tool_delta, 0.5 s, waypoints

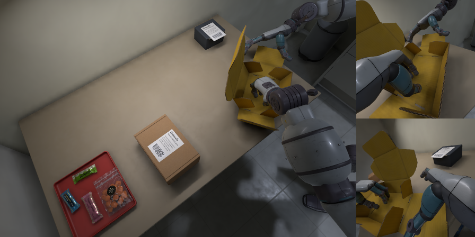R 383 721 675, -21 58 -79, -96 5 29, 119, tips 21 -44 130, 30 159 131, 6 160 132. L 337 744 471, 17 98 11, 34 5 -94, 31, tips 22 -33 153, 30 -84 154, 5 -84 155. Base. Camera 776, -4 89 45, 100 4 0

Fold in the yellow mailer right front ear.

R500500500t500500500i500500500m500500500 L495501526501499500501t500500500i500499500m500500500 B500500500
